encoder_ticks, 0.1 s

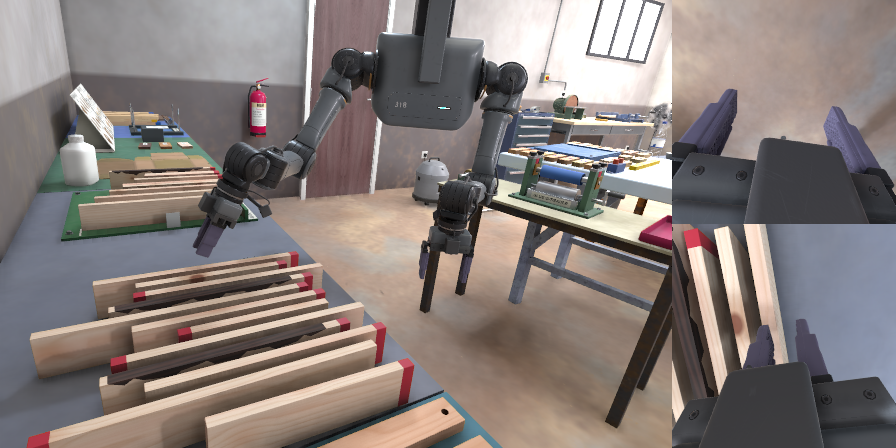R joints 28 22 -3 75 23 -86 31, 617 -508 114, 25 -40 -88, -85 -53 0, 26. L joints 11 -6 -23 91 -3 -104 27, 462 55 26, 0 0 -100, 0 -100 0, 94. Torso joints 541. Base. Camera 1389 -190 489, -93 -4 -35, -7 99 7
2369,2296,2009,2896,2308,1069,2396,26,2176,1984,1785,3088,2014,865,2351,94,541,0,0,2048

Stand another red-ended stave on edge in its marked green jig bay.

2362,2299,2013,2904,2308,1067,2394,26,2170,1983,1782,3092,2014,864,2354,94,541,19,13,2048
